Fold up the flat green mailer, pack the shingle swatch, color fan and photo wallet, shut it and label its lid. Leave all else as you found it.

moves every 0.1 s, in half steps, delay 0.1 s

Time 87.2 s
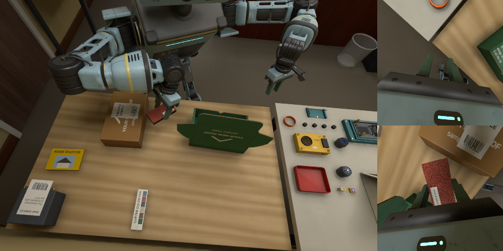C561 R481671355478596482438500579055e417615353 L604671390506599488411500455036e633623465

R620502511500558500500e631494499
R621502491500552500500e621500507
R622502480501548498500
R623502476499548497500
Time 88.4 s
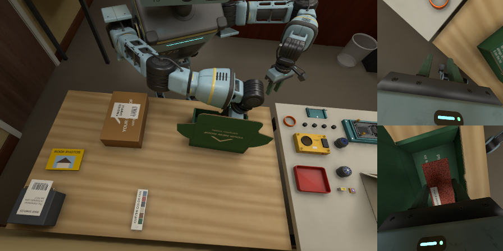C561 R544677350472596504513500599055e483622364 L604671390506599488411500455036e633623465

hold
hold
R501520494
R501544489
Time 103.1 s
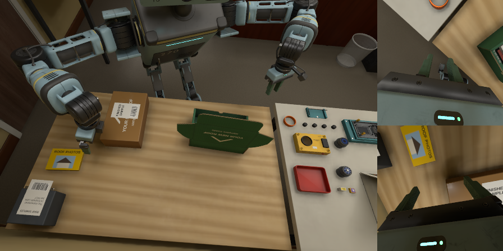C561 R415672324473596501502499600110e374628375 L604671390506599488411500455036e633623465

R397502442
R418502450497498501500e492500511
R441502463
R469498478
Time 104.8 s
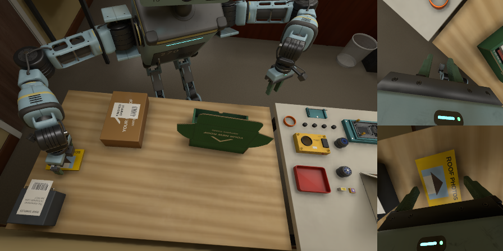C561 R384698314472596500500500600110e367637383 L604671390506599488411500455036e633623465

R498504499
R500500500500500500472
hold
hold
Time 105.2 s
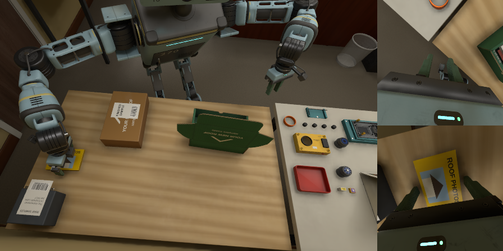C561 R383701314472596500500500600106e367637383 L604671390506599488411500455036e633623465

hold
hold
hold
R500478500
R500450500
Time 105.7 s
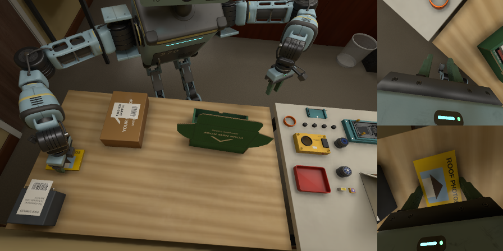C561 R383701314472596500500500600088e367637383 L604671390506599488411500455036e633623465

R500416500
R504394502
R519390511e505474496 Le498500499
R543404521
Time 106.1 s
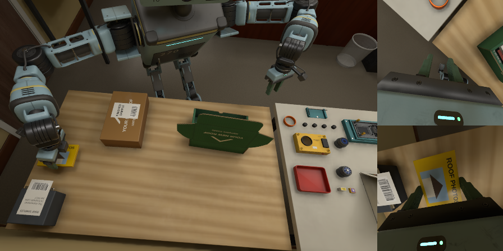C561 R383684314472596500500500600088e366635384 L604671390506599488411500455036e633623465

R573440538
R597478551502502501500
R609496555
R612500554501502498500
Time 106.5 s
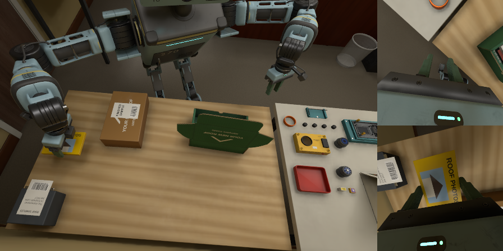C561 R398670321472596500501500600088e368631382 L604671390506599488411500455036e633623465

R611502556501504498500e531476469
R611502556
R611502556
R612504557503502499500
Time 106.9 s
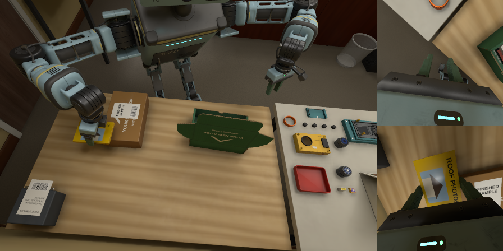C561 R422670332472596500503501600088e374626375 L604671390506599488411500455036e633623465

R613502555501504498500
R613502555e574468452
R612502557501502498500
R612500557
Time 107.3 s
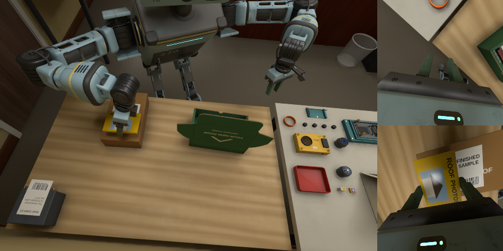C561 R444670342472596501504500600088e388621365 L604671390506599488411500455036e633623465

R613502555503504499500
R614502551e613474464
R618502539501502498500e614478471
R621502530501502498500e621482479
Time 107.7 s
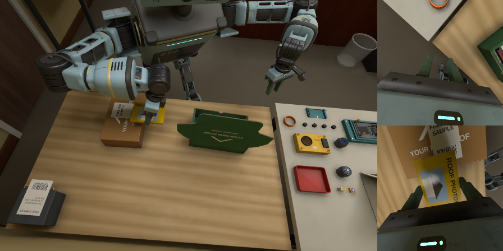C561 R471670355472596502506500600088e409615355 L604671390506599488411500455036e633623465

R623502517501504498500
R624502502
R623504488500504500500
R622504480
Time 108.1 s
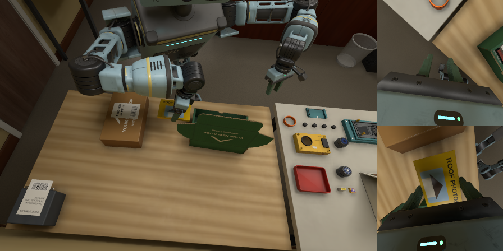C561 R494670359472596503508500600088e436613351 L604671390506599488411500455036e633623465

R623504476499502497500
R621506475499504497500
R616512475
R609520475
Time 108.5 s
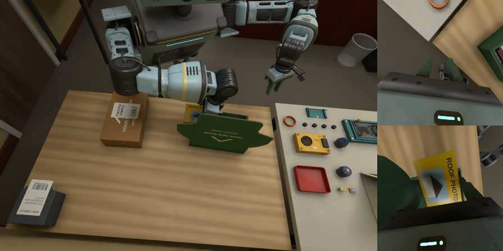C561 R524672354472596504511500599088e462616355 L604671390506599488411500455036e633623465

R588524477
R561522483
R532514488
hold
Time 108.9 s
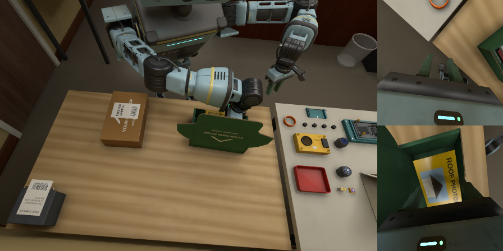C561 R542675350472596504512500599088e483622364 L604671390506599488411500455036e633623465

hold
hold
hold
hold
hold
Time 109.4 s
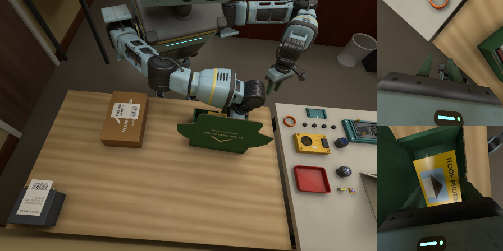C561 R544677348473596503511500599088e484623365 L604671390506599488411500455036e633623465

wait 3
R500524496
R499548493
R498564495
R499566497
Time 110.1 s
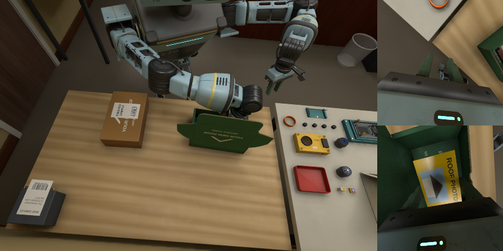C561 R544682348472596503511500599088e484626365 L604671390506599488411500455036e633623465

R500552500
R502532501500500500514
R502514501
R500504500
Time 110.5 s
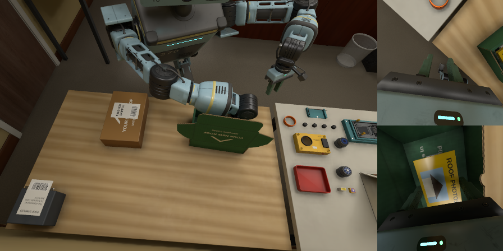C561 R544693347472596503511500599097e484632364 L604671390506599488411500455036e633623465

hold
hold
hold
R500478500
R500450500
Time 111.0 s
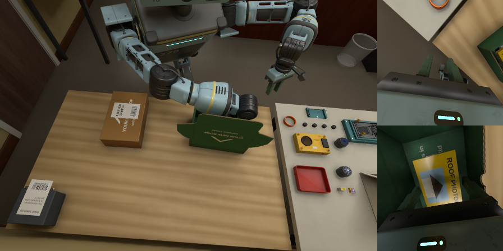C561 R544693347472596503511500599102e484632364 L604671390506599488411500455036e633623465

R497418501e495448504
R489400503501494498500
R466412513504478497500
R438438521505462498500
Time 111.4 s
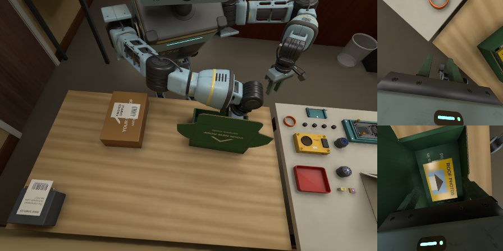C561 R543677348473596503510500600102e483622364 L604671390506599488411500455036e633623465

R420460525506450497500
R411476529507442495500
R407486533508440493500
R405490532508440493500
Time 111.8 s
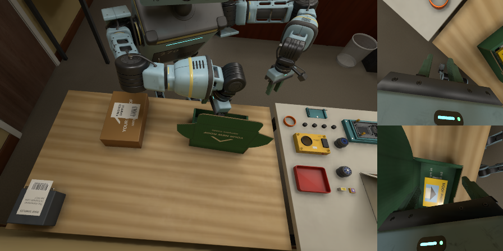C561 R528668353476597498475496597102e463614356 L604671390506599488411500455036e633623465

R405490532509438496500
R407490533509438496500
R408490534509440496500e402502492
R410490531509442496500e402502499
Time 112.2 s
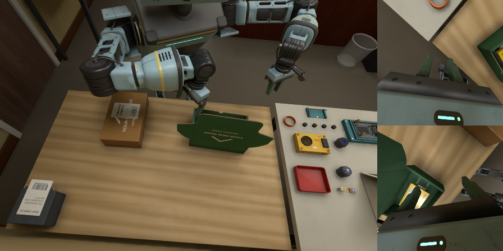C561 R505665362484598494430493571102e441614351 L604671390506599488411500455036e633623465

R424492527506452497500
R444494519505464498500
R468498512504478500500
hold
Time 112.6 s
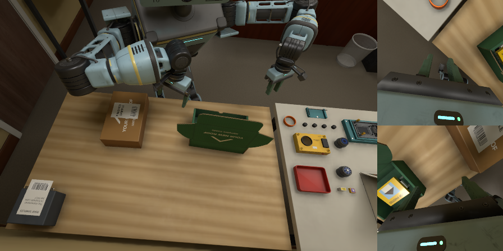C561 R490663367488599493411493544102e423615352 L604671390506599488411500455036e633623465

hold
hold
hold
hold
B500503497
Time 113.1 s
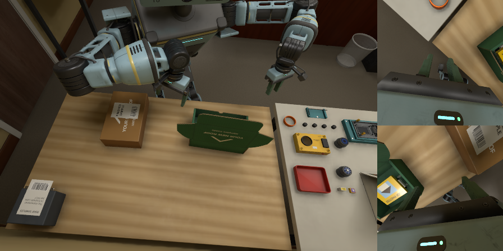C561 R490663367488599494410492543102e422615352 L604671390506599488411500455036e633623465

B500507493
B500511489
B500515485
B501519481
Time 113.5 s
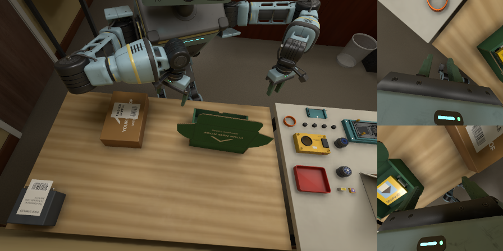C561 R491663369488599494411492545102e422615354 L605671388506599487409500458036e636623463

B501523477
B501526473
B500529470
B501531468
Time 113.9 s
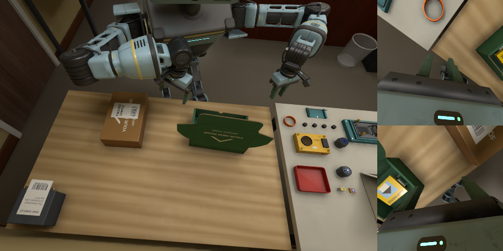C561 R493663372488599495415492552102e423615362 L608671383505599487407500464036e644623456

B501533466
B501536464
B501537463
B501538462
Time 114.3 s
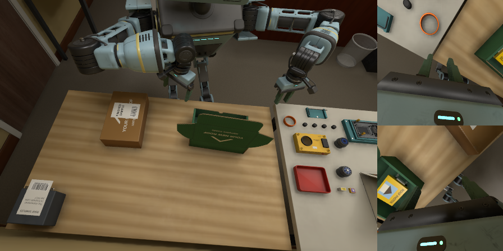C561 R496663377487599496421492560102e425615374 L612671375504599487403500474036e655623445

B502538461
B502537461
B501537462
B501536463
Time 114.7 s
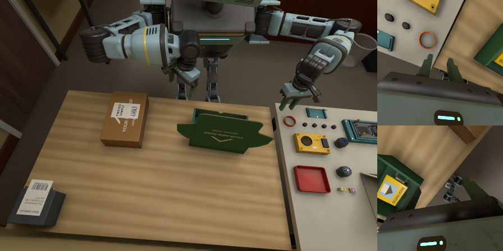C561 R500663381487599498427492568102e430615387 L615671367502599486401500485036e666623430

B501535465
B501533467
B501530469
B501527472
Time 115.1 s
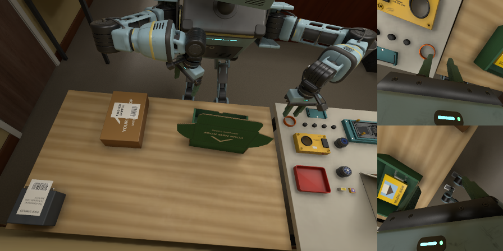C561 R504663385487599499435492576102e435615398 L617671359501599486400500495036e675623416

B501524475
B500521479
B500517483
B500513487
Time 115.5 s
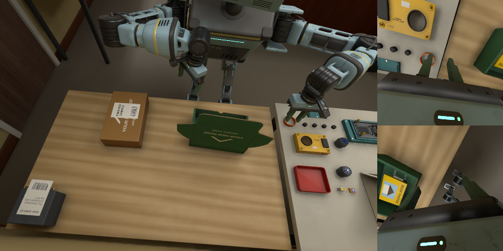C561 R508663387487599500441492581102e440615406 L618671353500599486400500503036e680623405

B500509490
B500505494
hold
hold
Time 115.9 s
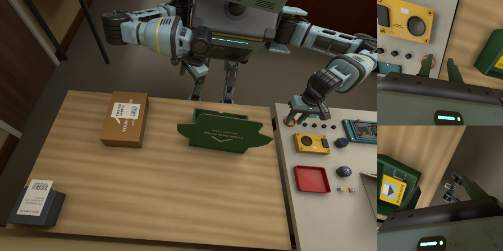C561 R509663388487599501444492582102e442615409 L618671350499599486400500506036e682623401

R493498487500506491460 L489490496506492506514
R487496470503514481460 L478480490514482512500
R476494453506522469460 L466468484522472519500
R470492438507528458460 L455458478529464523500
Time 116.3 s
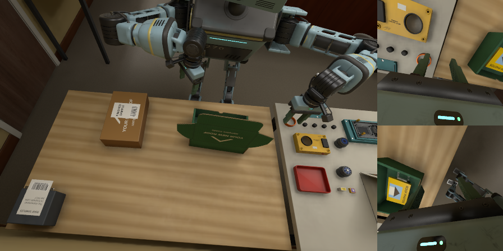C561 R507662384496600503449496586078e439617411 L615668349494600493400494497050e680622399

R468488430508532452500 L450452475531458526500
R466486424508534452500 L446448473531456526500
R466486424508534452500e469532527 L448448474533458527500
R466486424508532452500e475526525 L446448473532458529500
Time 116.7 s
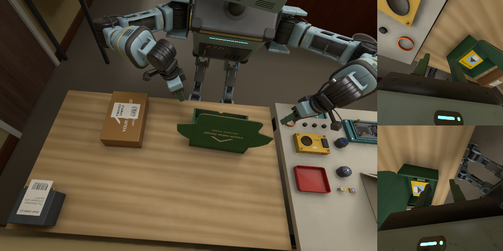C561 R499660369532595505472505596045e429626419 L604657344474596512409480463050e672620392

R466484424508532452500e485528515 L446448470532456529500
R465484422508534452500 L447446468532456529500
R467484411507532454500 L447444468530458528500
R472490401507530458500 L448450469531458526500
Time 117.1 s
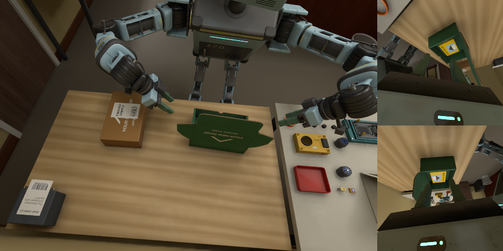C561 R492657354561579499496505600045e426632422 L594646338452585521428476435050e664618386

R489494391504520472500 L449446468531458526500
R508504390502510488500 L449448468530458528500
R535512412500502496500 L448448467532458529500
R553514440 L443450467530458528500
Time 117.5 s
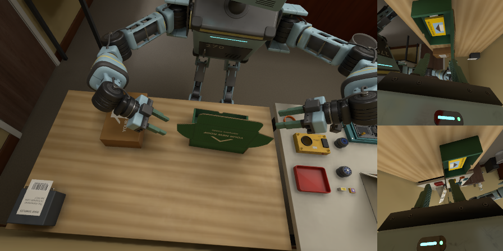C561 R489656329576564490512500599045e435637411 L581634331427565521461485409050e659618383

R558514470 L434468475524464522500e488502493
R551510489e517500486 L425492486518474517500e485504490
R530506498 L427516496510486510500e480504487
L436526504e480506487
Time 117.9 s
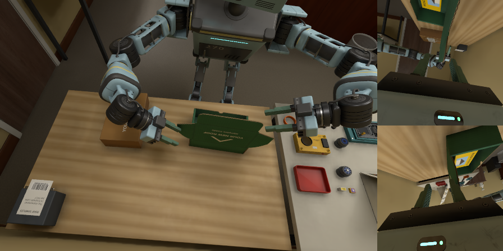C561 R500659323576564490512501599045e444637403 L566629326415551513485499401050e656619381

R502502501 L447532505
L456528506
L475516504
L492506502
